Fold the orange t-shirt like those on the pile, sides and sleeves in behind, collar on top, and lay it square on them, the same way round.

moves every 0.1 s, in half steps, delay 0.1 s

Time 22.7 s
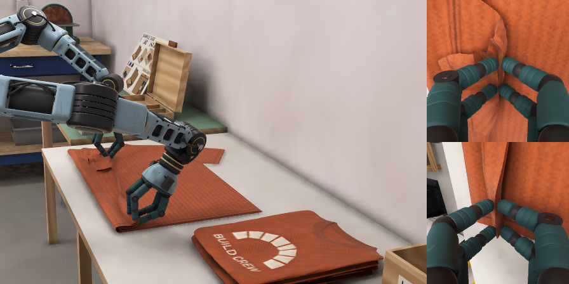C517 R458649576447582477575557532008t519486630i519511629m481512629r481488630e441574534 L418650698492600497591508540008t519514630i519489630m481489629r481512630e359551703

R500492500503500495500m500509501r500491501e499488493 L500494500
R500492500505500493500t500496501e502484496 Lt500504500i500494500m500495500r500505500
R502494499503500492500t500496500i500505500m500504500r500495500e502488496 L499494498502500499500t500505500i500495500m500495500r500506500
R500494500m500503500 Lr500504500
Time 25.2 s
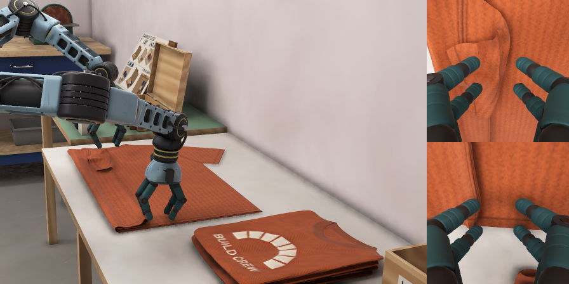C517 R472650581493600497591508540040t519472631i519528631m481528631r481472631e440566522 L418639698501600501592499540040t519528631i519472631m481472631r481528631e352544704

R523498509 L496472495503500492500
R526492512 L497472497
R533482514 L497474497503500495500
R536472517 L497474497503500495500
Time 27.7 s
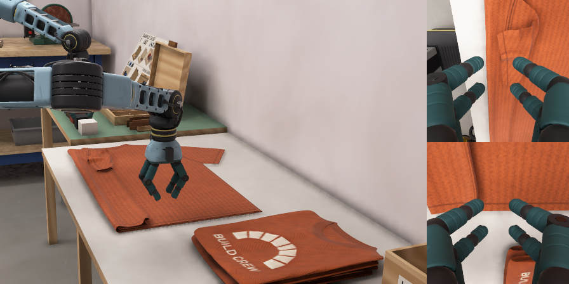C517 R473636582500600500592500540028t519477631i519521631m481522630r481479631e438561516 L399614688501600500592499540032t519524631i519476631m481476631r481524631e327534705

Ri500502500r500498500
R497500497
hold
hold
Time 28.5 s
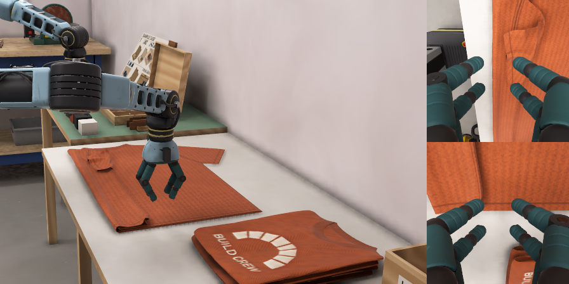C517 R472636581500600500592500540030t519477631i519523631m481523631r481477631e438561516 L397612688500600500592500540032t519524631i519476631m481476631r481524631e326534705

L483484557499480493500e460510505
L476484571498474491500e447516506
L471484580497468490500e437526507
L465490585494466487500e434538506
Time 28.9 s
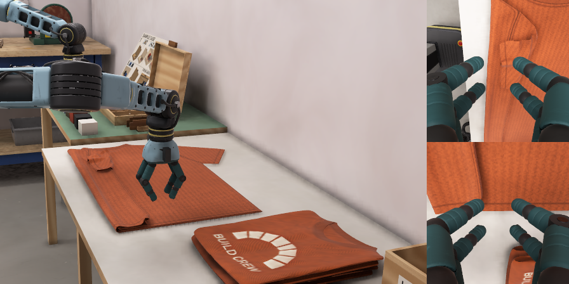C517 R472636581500600500592501540030t519477631i519523631m481523631r481477631e438560516 L395610698504600499586497551032t519524631i519476631m481476631r481524631e317537706

L461498584490464488500
L460508576485464486500
L467522563481466487500e444578511
L478536545475472487500e456592514
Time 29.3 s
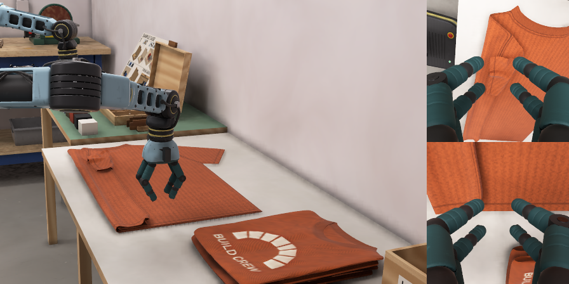C517 R472636581500600500592501540030t519477631i519523631m481523631r481477631e438561516 L390610710511599495576494565032t519524631i519476631m481476631r481524631e308544707

L492548525472480489500e477604517
L511556501471490491500e498610520
L533560477472498492500
Re500502503 L554558456475508495500e549602521
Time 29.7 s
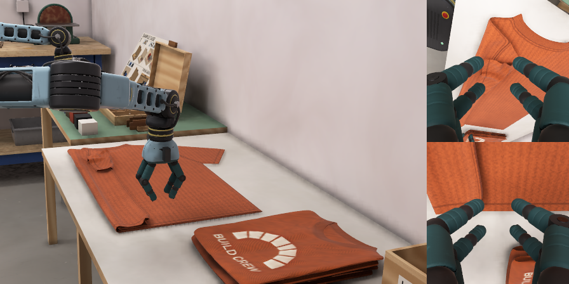C517 R472636582500600500592500540030t519477631i519523631m481523631r481477631e438560516 L388616715520596482566500575032t519524631i519476631m481476631r481524631e302559709

L571550439480516498500e572590520
L583536428487524500500e594568517
L590524423497530503500e607544514
L589510426507534505500e611516510
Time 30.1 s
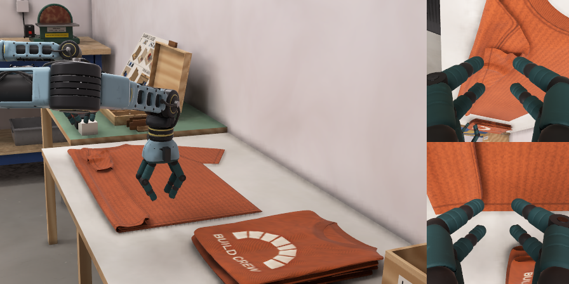C517 R472636582500600500592500540030t519477631i519523631m481523631r481477631e438561516 L400626706519593467572509569032t519524631i519476631m481476631r481524631e316576713

L582498432515536505500e615498504
L574488445522534507500e608476500
L563480459528532508500e601460495
Re500494503 L554476474531528508500e592450490
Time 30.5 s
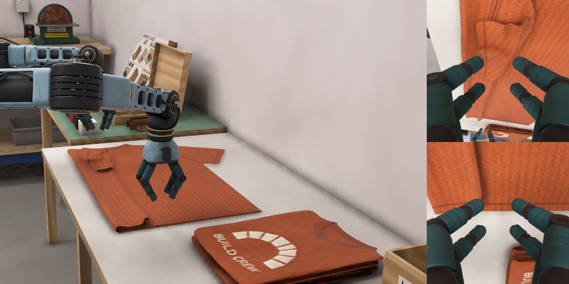C517 R472636581500600500592500540030t519477631i519523631m481523631r481477631e438561516 L414626695509595472584508554032t519524631i519476631m481476631r481524631e334574713

Re501496504 L545470488533522508500e578446486
L537468497532518507500e565444484
L530468504531514505500e552448484
L521472509527510503500e538456486
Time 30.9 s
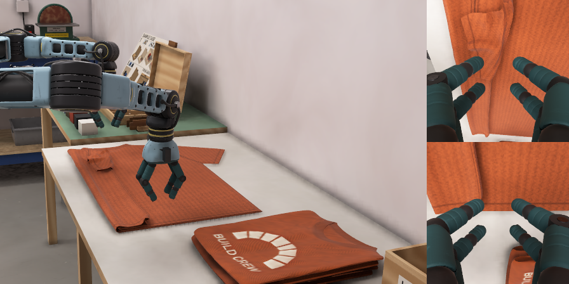C517 R472636581500600500592501540030t519477631i519523631m481523631r481477631e438560516 L421622694502599488590503543032t519524631i519476631m481476631r481524631e345565711

L513476510521506503500e529466488
L508484506514504501500e519480492
Le512490495
hold
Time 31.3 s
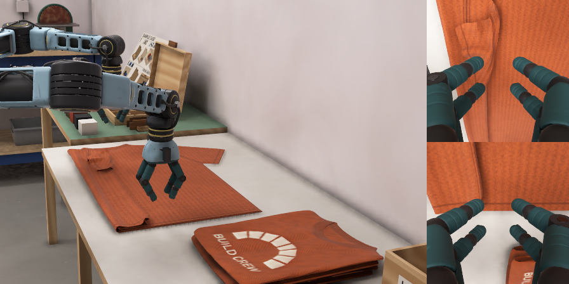C517 R472636581500600500592500540030t519477631i519523631m481523631r481477631e438560516 L424619695500600499592500540032t519524631i519476631m481476631r481524631e348561710

hold
hold
hold
B502500500
B509500500
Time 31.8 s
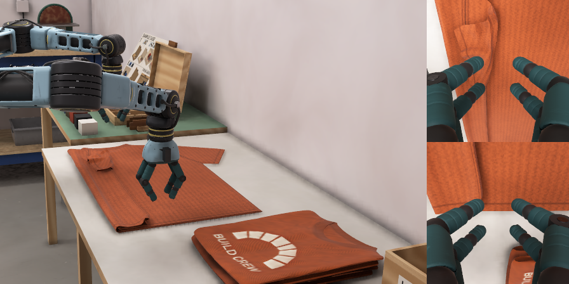C517 R472636581500600500592500540030t519477631i519523631m481523631r481477631e438560516 L424619696500600500592500540032t519524631i519476631m481476631r481524631e348561710

B518500500
B528500500
R504504502500500500500 B537500500
B544500500
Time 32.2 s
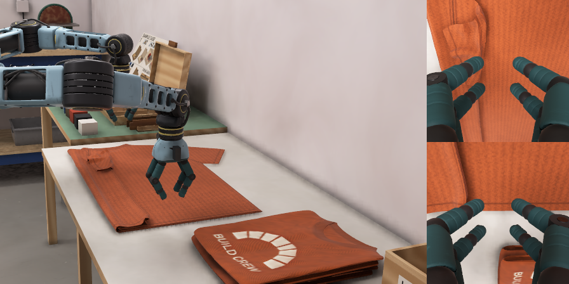C517 R482636586500600500592500540030t519477631i519523631m481523631r481477631e448560521 L434619700500600500592500540032t519524631i519476631m481476631r481524631e359561714

B549500500
R497498497 B552500500
B553500500
B553500501
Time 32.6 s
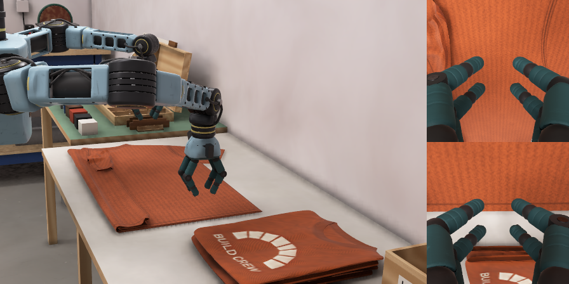C517 R499636593500600500592500540030t519477631i519523631m481523631r481477631e462560527 L451619707500600500592500540032t519524631i519476631m481476631r481524631e373561720

B551500501
B547500500
B541500500
B533500500
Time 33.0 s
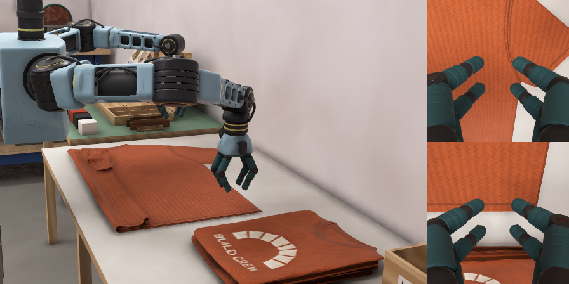C517 R521637602500600500592500540030t519477631i519523631m481523631r481477631e486560537 L472619717500600500592500540032t519524631i519476631m481476631r481524631e396561731

B525500500
B515500500
B506500500
hold
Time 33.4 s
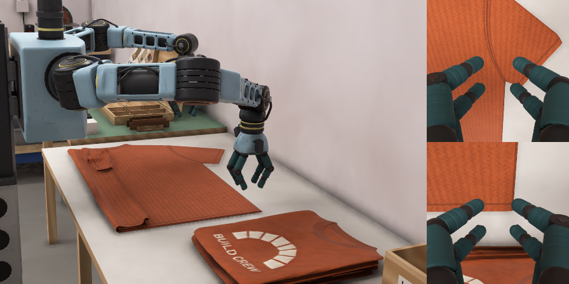C517 R527637605500600500592500540030t519477631i519523631m481523631r481477631e493560539 L479619720500600500592500540032t519524631i519476631m481476631r481524631e403561734

hold
hold
hold
hold
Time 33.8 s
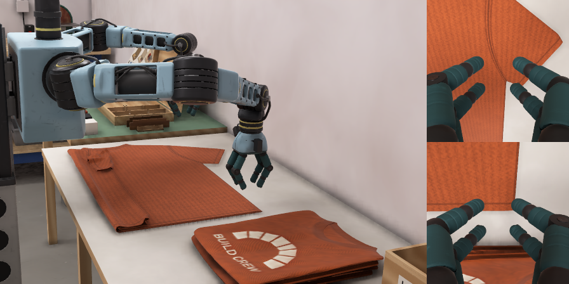C517 R527636605500600500592500540030t519477631i519523631m481523631r481477631e492560540 L478619719500600500592500540032t519524631i519476631m481476631r481524631e403561734

hold
hold
R497504497 L514508507
R499510498 L533520514
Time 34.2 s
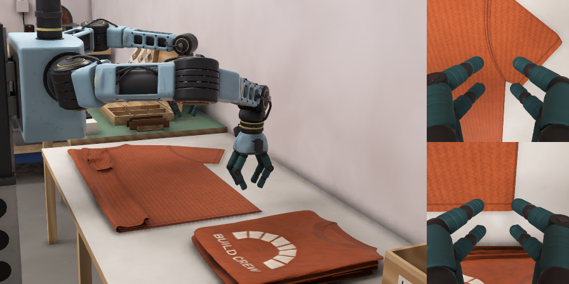C517 R527636605500600500592500540030t519477631i519523631m481523631r481477631e492560540 L479619720500600500592500540032t519524631i519476631m481476631r481524631e403561733

R499518498 L552532524
R500522500 L560542527
R499526498 L563548530
R497528497 L563556530
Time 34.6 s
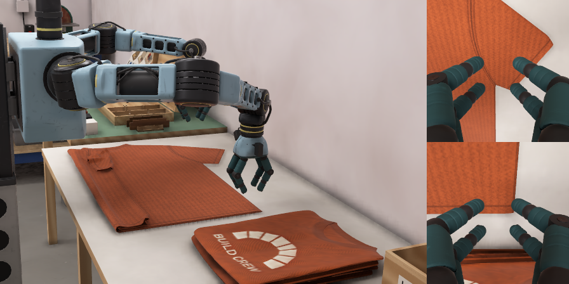C517 R527639605500600500592500540030t519477631i519523631m481523631r481477631e493561540 L487624723499600500592501540032t519524631i519476631m481476631r481524631e409562731

R497530497 L560560527
R497530497 L555566524
R497530497 L547570521
R499528498 L540572519
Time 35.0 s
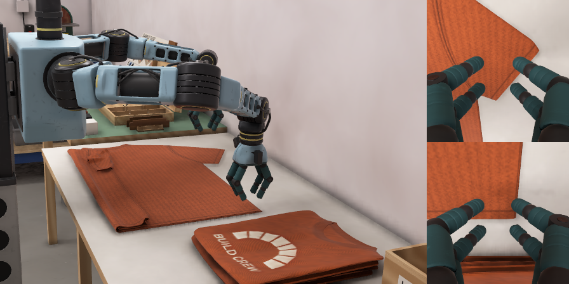C517 R527645605500600500592500540030t519477631i519523631m481523631r481477631e493564541 L498635728499600500592501540032t519524631i519476631m481476631r481524631e422569724

R499528498 L530570514
R499526498 L522566510
R499522498 L514560507
R497518500 L507552505
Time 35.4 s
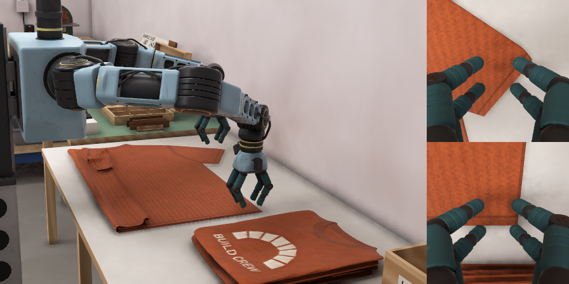C517 R527649605500600500592500540030t519477631i519523631m481523631r481477631e494566542 L502647731500600500592501540032t519524631i519476631m481476631r481524631e428575718

R496516498 L501540502
R497514500 L500526500
R499512498 L497516500
R499510498 L497510500
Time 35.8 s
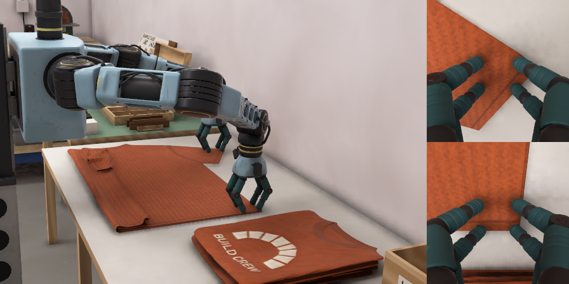C517 R527652605500600500592500540030t519477631i519523631m481523631r481477631e494567542 L503652731500600500592500540032t519524631i519476631m481476631r481524631e430578716

hold
hold
hold
R497504500i500499500m500499500 L495504497t500499500i500501500m500501500r500499500
R495504497t500506498i500489497m500489497r500510497 L492504497t500492498i500512497m500512497r500488497
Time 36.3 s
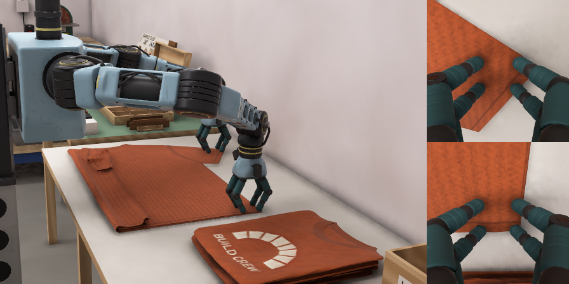C517 R527652605500600500592500540030t519477631i519523631m481523631r481477631e494567542 L503652731500600500592500540032t519524631i519476631m481476631r481524631e430578716

R492504497t500515495i500477491m500476491r500523491 L489504496t500483494i500525490m500525490r500475490
R490504495t500523490i500466483m500466482r500534483 L489504496t500476490i500535482m500535482r500464482
R492502497t500521491i500470483m500470483r500531483 L489502496t500479491i500530483m500530483r500470483
R489498496t500514494i500481489m500477486r500524487 L490498495t500486494i500520489m500522488r500477488
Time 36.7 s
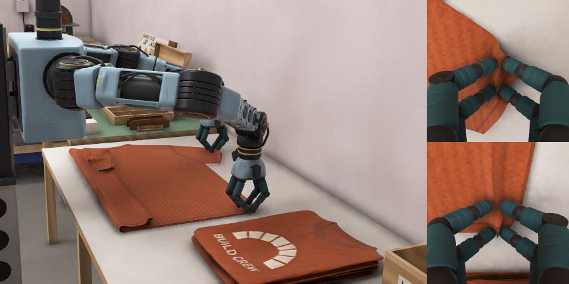C517 R526653604500600500592500540000t519490626i519504624m481508626r481492626e493567541 L502653731500600500592500540000t519510627i519495625m481492626r481508626e428578718

R489498496i500482491m500478488r500522488 L488498495t500487495i500519490m500521489r500478489
R489498496t500514494i500481490m500476487r500524487 L489498496t500485494i500521488m500523487r500477487
R490500495t500516493i500479488m500474485r500525485e500494500 L489498496t500483492i500523486m500526485r500475484e500500503
R490500495i500479486m500473483r500526484 L490498495m500526484r500474483e500496503
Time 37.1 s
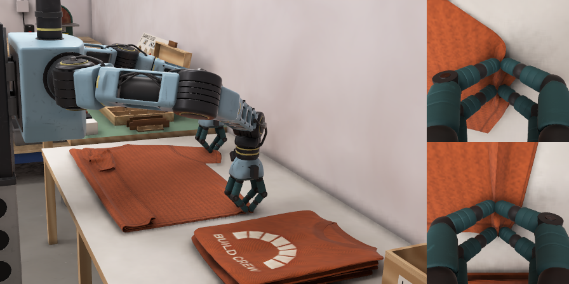C517 R525653604500600500592500540000t519491627i519504626m481508627r481492627e493567540 L500653730500600500592500540000t519510628i519495626m481492627r481507627e427577719

R490500495t500517492i500478486 L489500494t500482491i500524484m500527483
R490500495t500517491i500477485m500472482r500527483 L488500495r500473483
R492500497
Rt500517491r500528483 Li500525484
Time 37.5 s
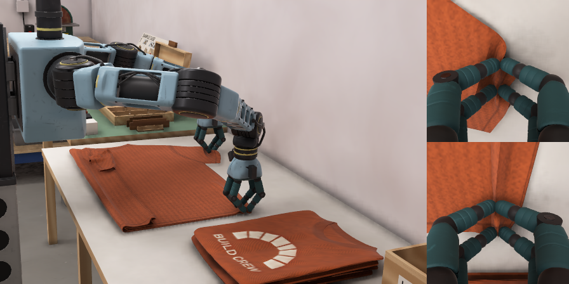C517 R523653603500600500592500540000t519491628i519504626m481508628r481492628e493567540 L499653729500600500592500540000t519510628i519495627m481492627r481508628e426577720

Lm500527483
Rt500518491r500528482
hold
Lr500472482
Rt500518490i500476484m500471481
Lt500481490
Ri500477485r500529481
hold
Lm500528482
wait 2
R497496500502500499500 L496490498
R496492498503500495500 L492480497500500497500
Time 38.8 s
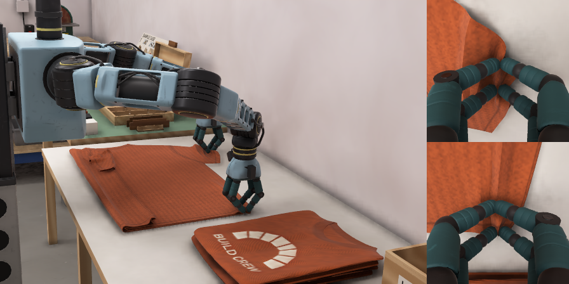C517 R523653603500600500592500540000t519493628i519503626m481508628r481492628e493567539 L499653729500600500592500540000t519510628i519495627m481492628r481508628e425576721

R495488497503500492500 L488468495
R492484497503500492500 L485462495502500496500
R489482496505500490500 L482456492502500496500
R489480496505500490500 L479454491503500495500
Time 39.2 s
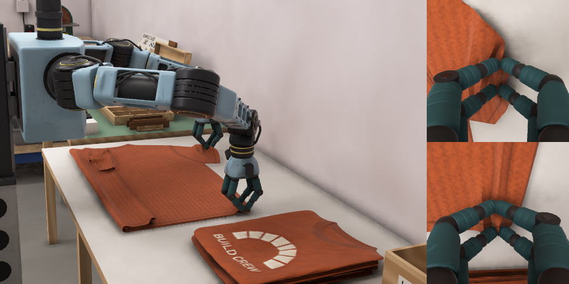C517 R522651603504600502592495540000t519493628i519503626m481508628r481492628e492566537 L497647728502600501592498540000t519510628i519495627m481492628r481508628e421573724

R489480494505500488500 L475452490502500493500
R486480493505500488500 L472452489502500493500
R485480492505500488500 L471450488502502493500
R484480493505500488500e489490478 L470450486
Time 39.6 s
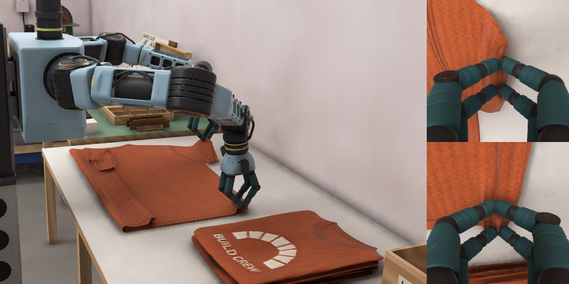C517 R520648602511599505591488540000t519493628i519503626m481508629r481492628e490564532 L493640727506600503592493540000t519510628i519495627m481492628r481508628e415569729

R482482492505500488500e490488482 L467452486502500496500
R479486491504500489500 L466454485502500496500
R479486491504500489500 L463458484503500495500
R478488493504500489500 L463460484503500495500
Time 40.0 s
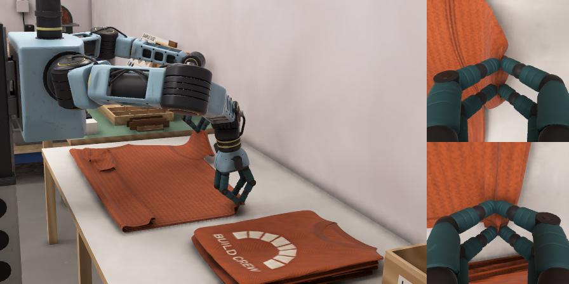C517 R518645601518598507590481539000t519493628i519503626m481508629r481492628e488563528 L488632725509599504591490539000t519510628i519495627m481492628r481508628e408565732

R479490491505500490500 L466464485502500496500
R479492491505500490500m500470480 L467466486502500496500
R481492490503500492500 L470472486500500497500
R484494493503500492500 L474476488500500497500
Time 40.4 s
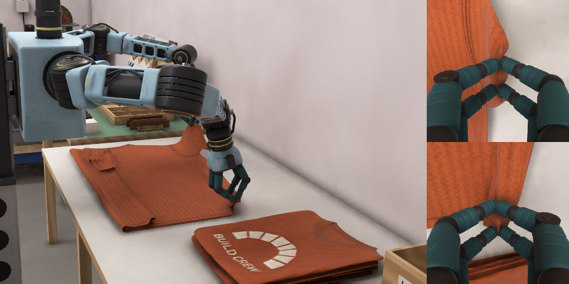C517 R515644600523597510589475539000t519493628i519503626m481508629r481492628e486563524 L483627722512599506591487539000t519510628i519495627m481493628r481508628e402563734

R488496495 L482484492
hold
L496496498
hold
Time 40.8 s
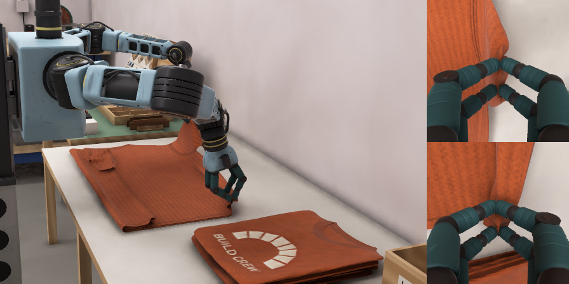C517 R514643599525596511588472538000t519493628i519503626m481508629r481492628e485563523 L481625721513599505591486539000t519510628i519495627m481493628r481508628e399563735

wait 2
R499498498
R503498500 B498500500
R507498502 B496500500
R508498503 B495500500
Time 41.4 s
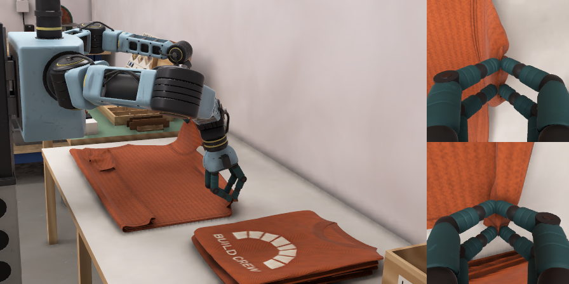C517 R514643599525596511588473538000t519493628i519503626m481508629r481492628e484563523 L481625721512599505591487539000t519510628i519495627m481493628r481508628e399563735

R510498505 B494500500
R516500507 B492500500
R521500509 B490500500
R523498509 B489500500
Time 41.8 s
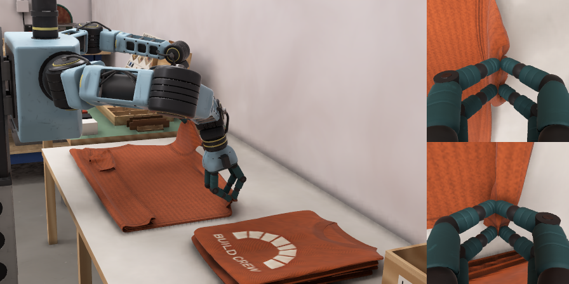C517 R513643599525596511588473538000t519493628i519503626m481508629r481492628e482563523 L478625720512599505591486539000t519510628i519495627m481493628r481508628e396563733

R526498509 B487500500
R529498512 B486500500
R531498515 B485500500
R534498515 B485500500
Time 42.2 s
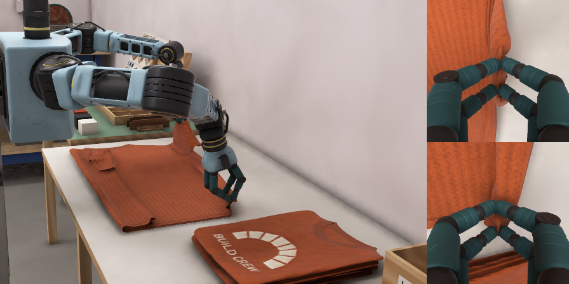C517 R513643599525596511588473538000t519493628i519503626m481508629r481492628e479563524 L473625718512599505591486539000t519510628i519495627m481493628r481508628e390563731

R536500517 B484500500
R537500516 B484500500
R537498516e515496532 B483500499
R539498514 B483500499
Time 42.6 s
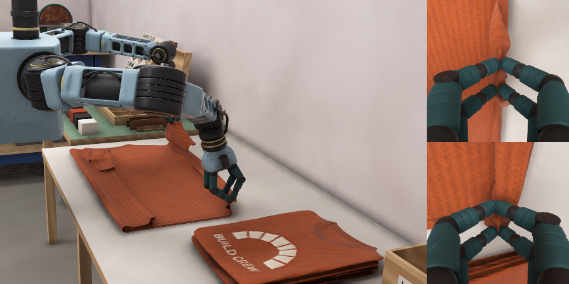C517 R513643599525596511588473538000t519493628i519503626m481508629r481492628e474563525 L467625715512599505591486539000t519510628i519495627m481493628r481508628e384563728

R540498516 B483500500
R538498517 B483500500
R537498516 B484500500
R537498516 B484500500
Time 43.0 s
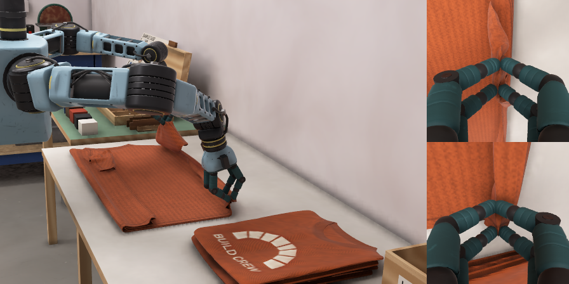C517 R513643598525596511588473538000t519493628i519503626m481508629r481492628e470563527 L460625712513599505591486539000t519510628i519495627m481493628r481508628e378563726

R536498514 B485500500
R533500514 B486500500
R529498512 B487500500
R526498512 B488500500
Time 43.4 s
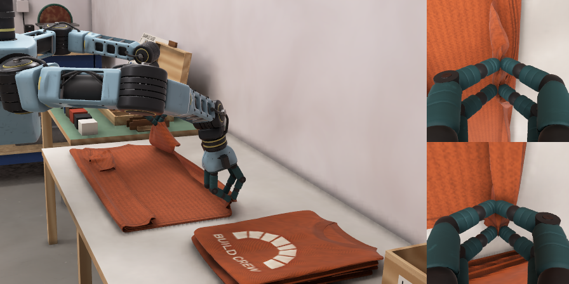C517 R513643598525596511588473538000t519493628i519503626m481508629r481492628e466564529 L455625710513599505591486539000t519510628i519495627m481493628r481508628e372563723

R525498510 B490500500
R521500509 B491500500
R519500507 B492500500
R514500504 B494500500
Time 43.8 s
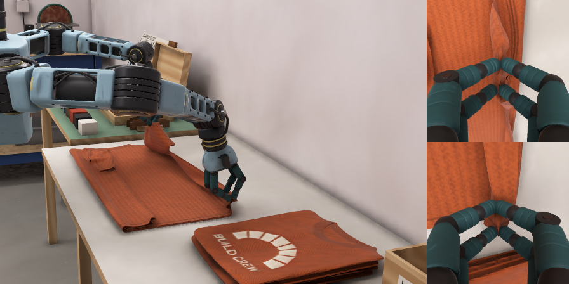C517 R513643599525596511588473538000t519493628i519503626m481508629r481492628e463565530 L451625708512599505591486539000t519510628i519495627m481493628r481508628e369563722

R508498503 B496500500
R507498502
hold
hold
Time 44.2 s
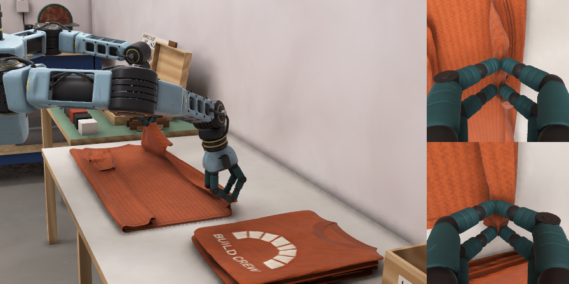C517 R514643599525596511588473538000t519493628i519503626m481508629r481492628e462565531 L449625708513599505591486539000t519510628i519495627m481493628r481508628e368563721

hold
hold
hold
hold
hold
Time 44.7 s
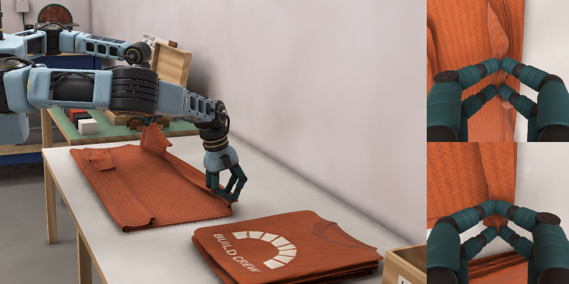C517 R514643599525596511588472538000t519493628i519503626m481508629r481492628e462565531 L449625708512599505591486539000t519510628i519495627m481493628r481508628e368563721

hold
R492500497500500497500 L490502495502500496500
R488500495503500495500 L479504491503500492500
R481500493503500492500 L471508488504500489500
R477500491506500489500 L464510486505500488500
R475502490505500488500 L461514486507500486500
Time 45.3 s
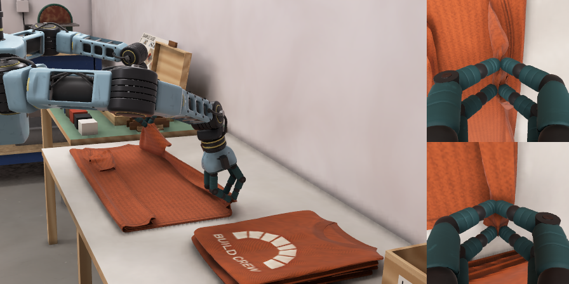C517 R512643598528595512587469538000t519493628i519503626m481508629r481492628e461564528 L447626707517598507590482539000t519510628i519495627m481493628r481508628e363564722

R474504488507500486500 L460516484507500484500
R474504488505500485500 L459520483508500482500
R472506489505500485500 L457522481507500481500
R472506489507500484500 L455524481509500479500
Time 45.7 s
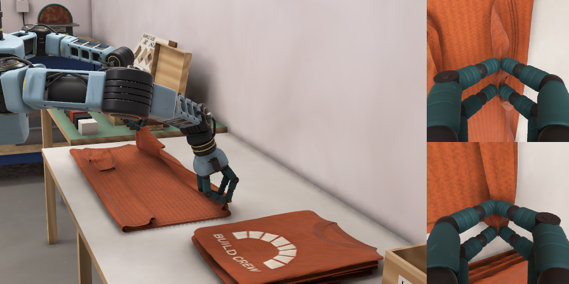C517 R509644597536592515585461537000t519493628i519503626m481508629r481492628e460565522 L441629704526596511588472538000t519510629i519495627m481493628r481508628e354566724

R472508489507500484500 L455526481509500479500
R472508489507500484500 L457530481509500479500
R474510488507500484500 L459532483509500479500
R475510490508500485500 L462534483509500479500
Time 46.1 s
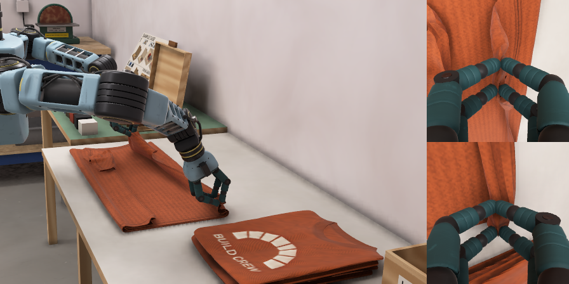C517 R505645595543588518581453535000t519493628i519503626m481508629r481492628e458566519 L435632702535592516585461537000t519510629i519495627m481493628r481508628e346568724

R478512490508500485500e492508481 L463534484509500479500
R479512491508500485500 L464534483507500481500
R481512493507500484500 L467534483507500481500
R484512493505500485500 L470534486506500482500
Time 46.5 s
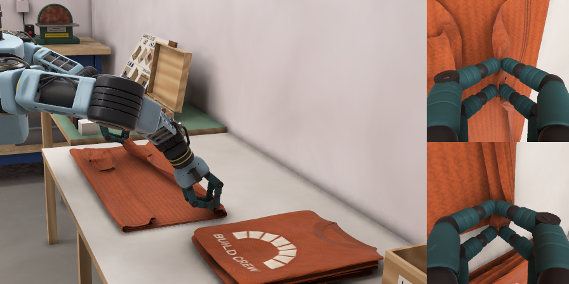C517 R502647594552583522576444533000t519493628i519503626m481508629r481492628e456568515 L429639699547586521579449534000t519510629i519495627m481493628r481508628e337571723

R486510493505500488500 L474532488507500484500
R488510495506500489500 L478530490507500486500
R489508496505500490500 L482526492505502488500r500471481
L488516495
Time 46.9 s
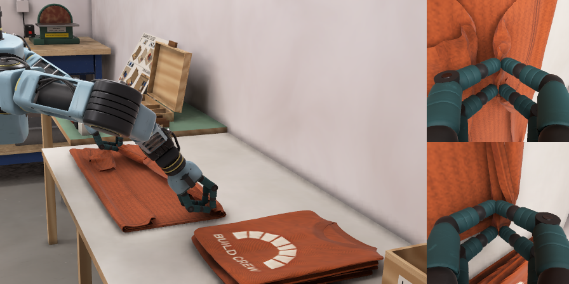C517 R500649593557578525572438531000t519493628i519503626m481508629r481492628e455570513 L425644697554581524574441532000t519511629i519496627m481493628r481508629e334573722

L492508497
hold
R499500498
hold
